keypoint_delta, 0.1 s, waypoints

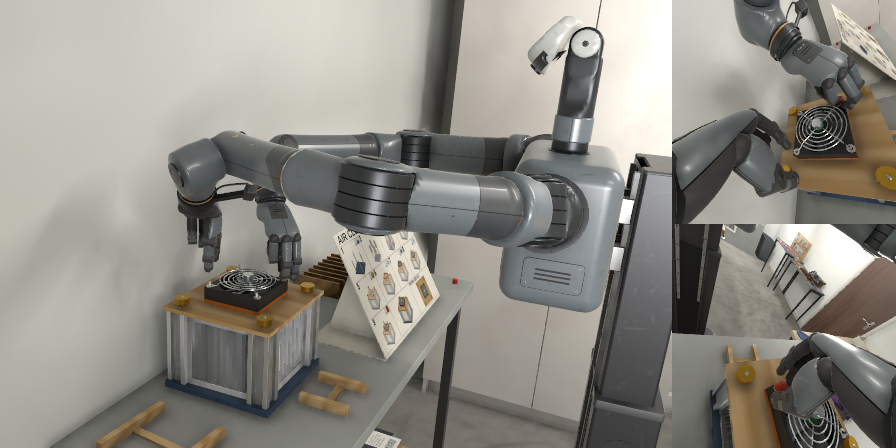R -75 468 1203, 0 100 0, 36 0 -93, 25, tips 16 26 123, 25 68 125, 6 68 124, -13 41 61. L -209 415 1103, 0 100 0, 13 0 -99, 19, tips 17 -21 124, 26 -71 126, 6 -44 75, -13 -41 66. Base. Camera 697, 2 29 96, 100 -6 0

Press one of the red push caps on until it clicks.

R500499499502501497498501505t500500500i500500500m500499500r500499504 L500500499502500498501499507t501500500i500500500m500500499r500500500 B500500500
